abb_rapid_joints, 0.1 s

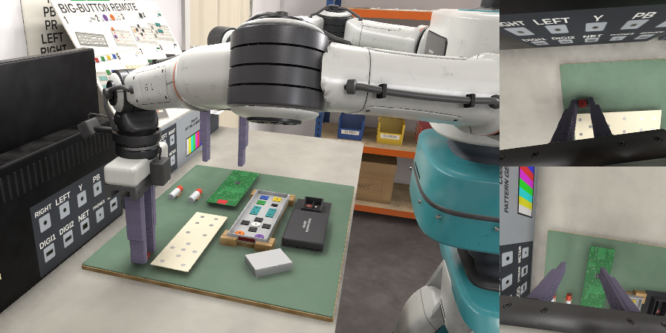R joints 97 29 -100 80 -83 84 -38, 536 -156 916, 0 1 -100, -100 4 0, 74. L joints 98 29 -111 73 102 -76 44, 562 203 877, 0 1 -100, 6 -100 -1, 25. Torso joints 346. Base. Camera 257 773 1267, 21 -91 -36, -97 -24 3
T_ROB_R: MoveAbsJ [96.8,29.0,-100.0,80.1,-82.7,84.2,-37.7], vmax, fine, tool0;
T_ROB_R: g_MoveTo 74.2;
T_ROB_L: MoveAbsJ [98.2,29.4,-111.0,72.9,101.9,-76.4,43.9], vmax, fine, tool0;
T_ROB_L: g_MoveTo 25.2;
Set_torso [346.2];
Set_base [0.0,0.0,0.0];

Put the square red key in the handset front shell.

T_ROB_L: g_MoveTo 14.2;
Set_base [-0.1,0.0,0.0];
